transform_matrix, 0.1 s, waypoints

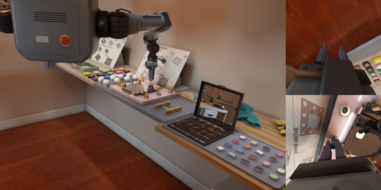R 586 -402 74, 0 0 -100, -96 30 0, 17. L 480 270 141, 0 0 -100, 99 -12 0, 38. Base. Camera -1100 -422 543, 94 4 -33, 6 -100 5
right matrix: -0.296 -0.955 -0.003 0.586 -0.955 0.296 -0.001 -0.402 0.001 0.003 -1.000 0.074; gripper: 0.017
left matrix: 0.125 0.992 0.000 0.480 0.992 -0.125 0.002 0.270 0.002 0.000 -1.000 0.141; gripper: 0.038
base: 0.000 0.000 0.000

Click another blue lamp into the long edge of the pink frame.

right matrix: -0.296 -0.955 -0.003 0.585 -0.955 0.296 0.000 -0.402 0.001 0.003 -1.000 0.071; gripper: 0.000
left matrix: 0.136 0.991 0.000 0.480 0.991 -0.136 -0.006 0.270 -0.006 0.001 -1.000 0.141
base: -0.001 0.000 0.000
